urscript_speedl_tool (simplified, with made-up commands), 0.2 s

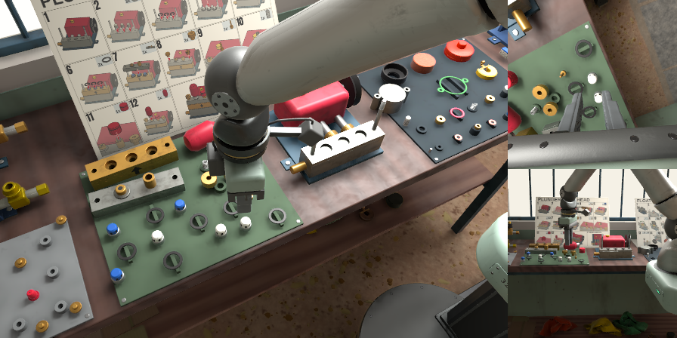R -9 525 338, 0 100 0, 11 0 -99, 25. Camera 621, 1 80 60, 100 -1 0

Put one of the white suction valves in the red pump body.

speedl(in_tool([0.014, 0.002, 0.084, 0.00, 0.00, -0.38]), a=5)
rq_move(196)
